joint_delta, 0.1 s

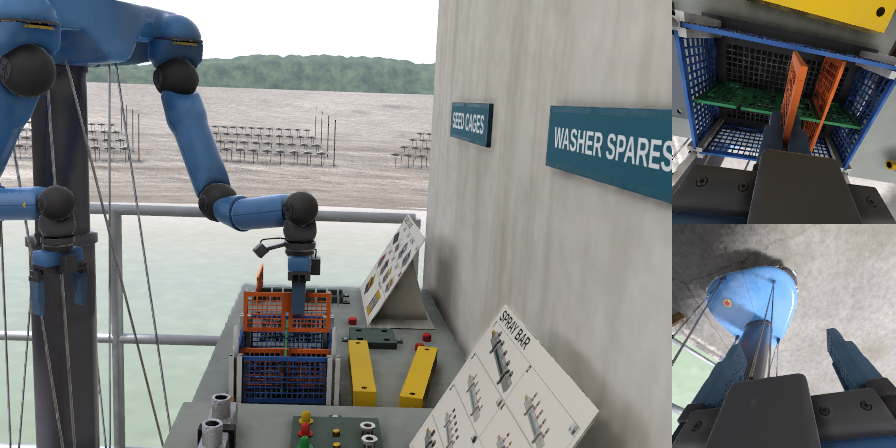R joints 0 -46 143 0 -97 0, 165 -216 995, 0 0 -100, 0 -100 0, 94. L joints -14 28 73 0 -102 50, 587 90 998, 0 0 -100, 59 -81 0, 8. Torso joints 831. Base. Camera 1493 -1158 1459, -54 83 -17, 83 55 4

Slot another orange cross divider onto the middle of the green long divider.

R499500500500500501500 L500500493500507500492 B500500500
